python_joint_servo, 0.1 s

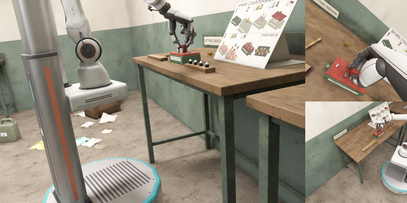R joints 26 -15 130 7 31 -28, 509 -160 953, 6 1 -100, 96 -28 5, 21, tips 21 44 176, 34 85 178, 9 87 177, -14 61 80, -31 59 72. Torso joints 400. Base. Camera -375 -1227 1058, 50 82 -28, 83 -55 -11
arm.servo_j([0.445, -0.267, 2.268, 0.127, 0.539, -0.482])
arm.gripper.move(0.021)
arm.move_thumb(0.021, 0.044, 0.176)
arm.move_index(0.034, 0.085, 0.178)
arm.move_middle(0.009, 0.087, 0.177)
arm.move_ring(-0.014, 0.061, 0.080)
arm.move_little(-0.031, 0.059, 0.072)
torso.move(0.400)
base.move(0.000, 0.000, 0.000)

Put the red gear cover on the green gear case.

arm.servo_j([0.445, -0.266, 2.268, 0.126, 0.537, -0.480])
arm.gripper.move(0.049)
arm.move_thumb(0.021, 0.031, 0.176)
arm.move_index(0.034, 0.105, 0.178)
arm.move_middle(0.009, 0.106, 0.178)
arm.move_ring(-0.014, 0.058, 0.088)
arm.move_little(-0.030, 0.056, 0.079)
